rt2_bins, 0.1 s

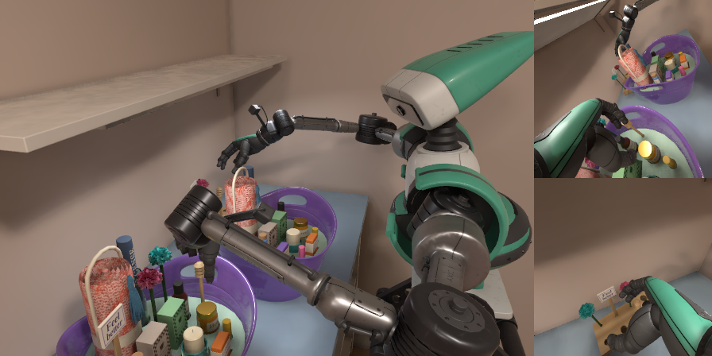R 629 -180 258, 37 59 -72, 81 -58 -6, 64, tips 14 7 124, 24 86 126, 6 86 125, -10 40 66, -21 39 60. L 442 339 269, 9 -16 -98, -50 85 -18, 43, tips 15 -18 124, 24 -76 125, 6 -76 125, -10 -40 66, -21 -39 60. Base. Camera 135 889 684, 30 -88 -37, -95 -32 -2

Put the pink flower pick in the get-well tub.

0 139 123 127 118 136 122 84 128 128 128 128 128 128 128 128 128 128 128 128 128 128 128 128 128 128 128 128 128 140 128 128 128 128 128 128 128 128 128 128 128 128 128 128 128 128 128 128
